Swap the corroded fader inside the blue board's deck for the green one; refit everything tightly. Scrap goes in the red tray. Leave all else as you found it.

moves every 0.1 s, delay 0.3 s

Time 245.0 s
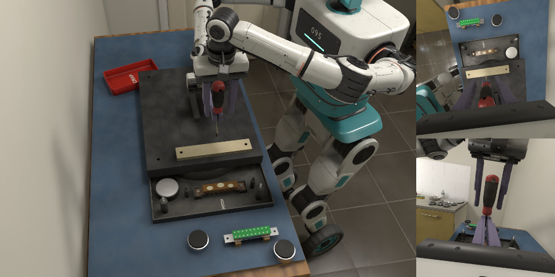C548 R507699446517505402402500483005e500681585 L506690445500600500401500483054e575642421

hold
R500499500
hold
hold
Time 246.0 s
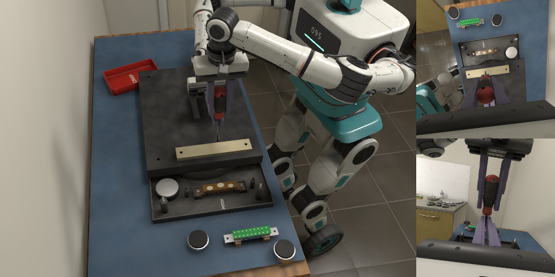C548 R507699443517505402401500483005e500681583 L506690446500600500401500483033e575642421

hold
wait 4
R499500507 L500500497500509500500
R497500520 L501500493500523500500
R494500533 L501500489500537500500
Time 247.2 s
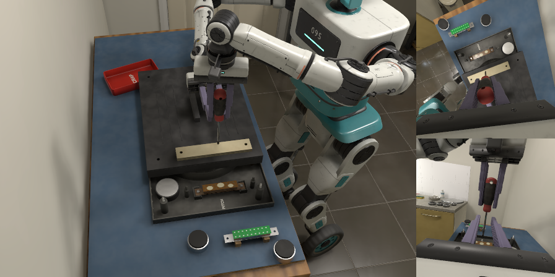C548 R505699454517505402401500483032e502679595 L507690442500600500403500523033e576644419

R494500535e512491528 L494507489499553500500
R497500523e508494518 L493509489500553500500
R498500511e503497508 L492510489500552500500
R499500503e500498502 L492510490500552501500
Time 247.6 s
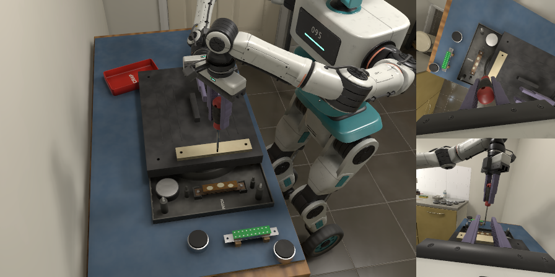C548 R502699473516505402401500484032e507674611 L505692436500600500448500585033e575647418

L491509490500553501500
L491510490500553500500
L491510490500553500500
L491510491500553500500
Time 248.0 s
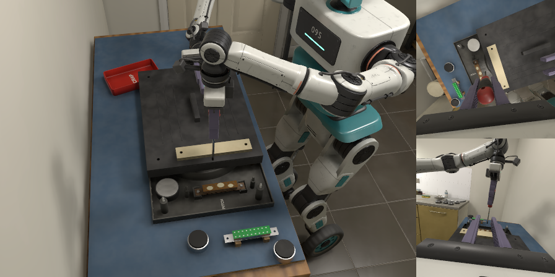C548 R501699478517505402401500483032e509673614 L502697432500600500523500597033e573650418

L492510490500553500500
L492510490500553500500
L491510490500553501500
L491510490499552501500
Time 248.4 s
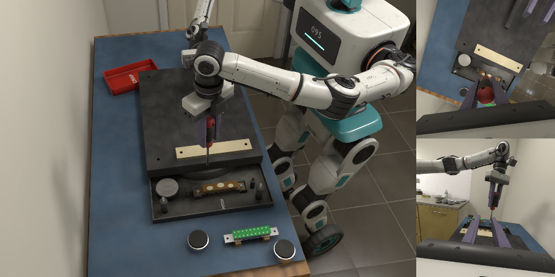C548 R501699478517505402401500483032e509673614 L498701427500600500586499552033e570653421

L491510490499552500500
L492511492500553500500
L494512493500553500500
L496512495500550500500
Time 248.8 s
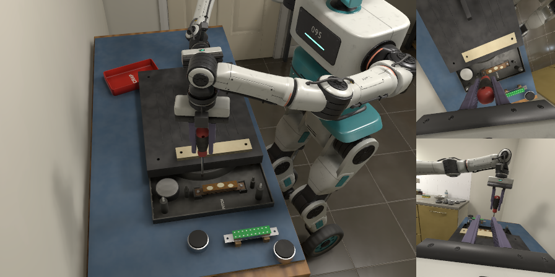C548 R501699478517505402401500483032e509673613 L494706423500600500597500476033e567656423

L498511498499543500500
L499508499499531501500
L500504499500515500500
hold
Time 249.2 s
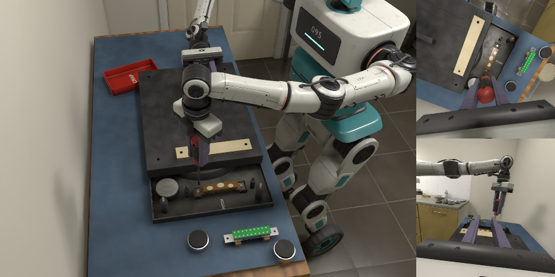C548 R501699478517505402401500483032e509673613 L492711420500600500554500416033e565659425

L500500501500501500500
hold
hold
hold
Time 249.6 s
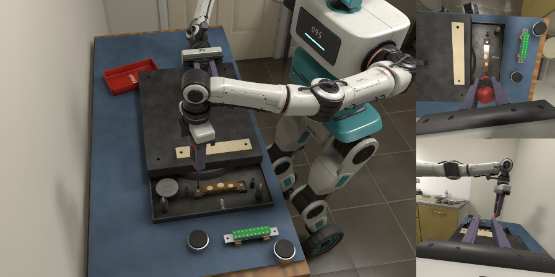C548 R501699478517505402401500483032e509673613 L492713420500600500536500407033e566659424

L500499500
hold
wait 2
L499503500500502500500
L499506500500504500500
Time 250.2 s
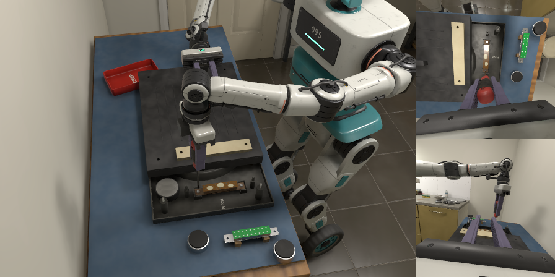C548 R501699478517505402401500483032e509673613 L492713420500600500535500407033e566659424

L500508499500504500500
L500507499500504500500
L500509500
L500510500500497500500
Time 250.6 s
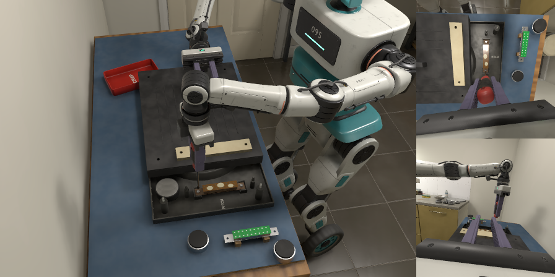C548 R501699478517505402401500483032e509673613 L492715420500600500531500405033e566660424

L500506499500476500500
L500505499500454500500
L500505499500443500500
L501505499500441500500
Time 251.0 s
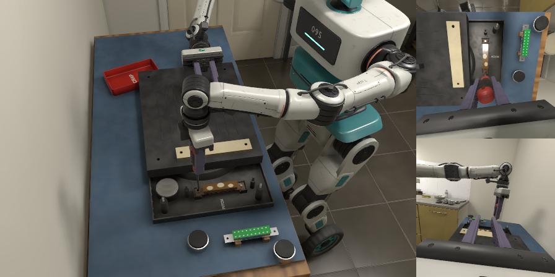C548 R501699478517505402401500483032e509673613 L492717420500600500543500410033e566661423

L501505499500441500500
L501505500501441500500
L500505500501441500500
L500504500501442500500
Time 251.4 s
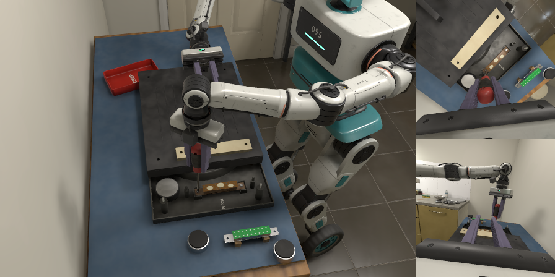C548 R501699478517505402401500483032e509673613 L492717420500600500596500473033e566661423

L500504501500442500500
L500504501500441500500
L500504501501441500500
L500504500501441500500
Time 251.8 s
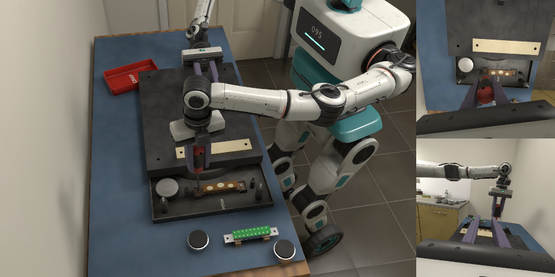C548 R501699478517505402401500483032e509673613 L492717420500600499583500556033e567661422

L499504501501441500500
L499504501500441500500
L499504501500442500500
L499504500501442500500
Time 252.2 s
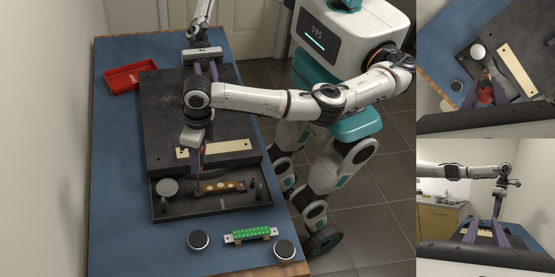C548 R501699478517505402401500483032e509673613 L492717420500600500510500599033e566661422

L499504500501441500500e499497501
L499504500500441500500
L499504501500441500500
L499504500500441500500
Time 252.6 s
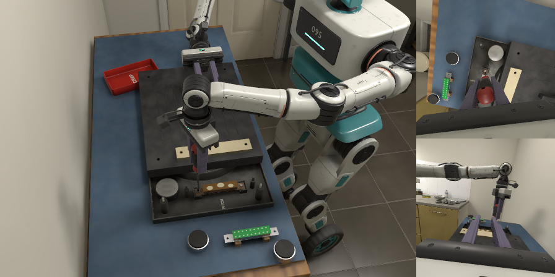C548 R501699478517505402401500483032e509673613 L492717421500600500431500572033e566660423

L498504500500441500500
L498504499500441500500
L499504499500442500500
L499504499500442501500
